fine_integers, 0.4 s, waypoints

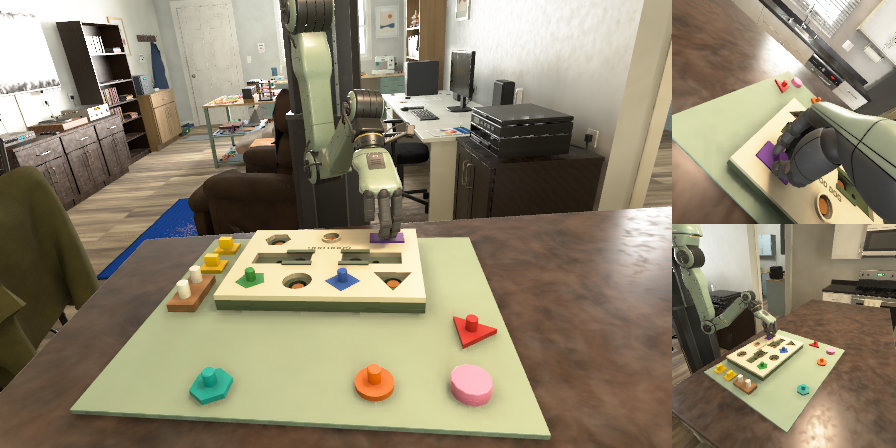R 460 198 67, 0 0 -100, 98 21 0, 8, tips 20 41 149, 31 68 150, 8 68 150, -14 52 67. Base. Camera 1224 211 426, -90 -14 -41, -12 99 -7
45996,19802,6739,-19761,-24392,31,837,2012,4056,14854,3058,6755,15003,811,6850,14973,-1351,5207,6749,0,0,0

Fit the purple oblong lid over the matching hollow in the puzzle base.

45996,19802,6339,-19837,-24316,9,0,2012,4257,14854,3058,6557,15004,811,6750,14972,-1350,5216,6751,-3,0,3
